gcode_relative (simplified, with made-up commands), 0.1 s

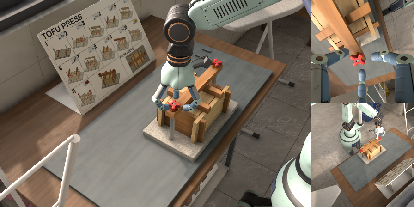R 341 148 183, -1 1 -100, -55 83 1, 51, tips 0 -42 146, 26 15 136, -26 14 136. Base. Camera -28 767 848, 43 -60 -68, -81 -59 1

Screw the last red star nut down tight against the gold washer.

G91 G1 X1.7 Y-0.3 Z-2.4 A0.0 B0.1 C-0.2 S48.3
M100 (thumb) 0.0 3.5 -3.3
M100 (index) -1.1 -0.6 -0.2
M100 (middle) 1.1 -1.1 -0.2
